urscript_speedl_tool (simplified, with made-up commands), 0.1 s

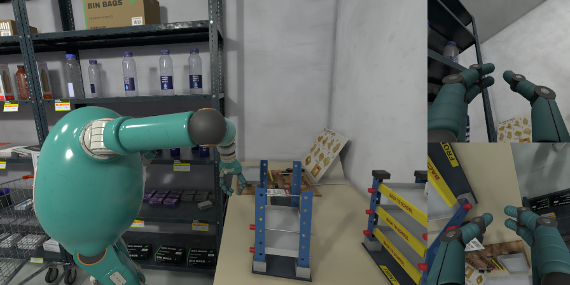R 70 396 889, 15 97 17, -91 7 41, 17, tips 0 -18 145, 12 16 146, -12 17 147. L -293 219 1247, 56 -83 -2, 37 27 -89, 12, tips 0 15 145, 12 -14 147, -12 -14 146. Base. Camera 539, -1 21 98, 100 3 0

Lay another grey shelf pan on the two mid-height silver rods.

right: speedl(in_tool([0.000, 0.000, 0.000, 0.00, 0.00, 0.00]), a=5)
right: rq_move(220)
right: set_thumb([0.000, 0.000, 0.000])
right: set_index([0.000, 0.000, 0.000])
right: set_middle([0.000, 0.000, 0.000])
left: speedl(in_tool([0.000, 0.000, 0.000, 0.00, 0.00, 0.00]), a=5)
left: rq_move(230)
left: set_thumb([0.000, 0.000, 0.000])
left: set_index([0.000, 0.000, 0.000])
left: set_middle([0.000, 0.000, 0.000])
set_base([0.019, -0.030, 0.27])
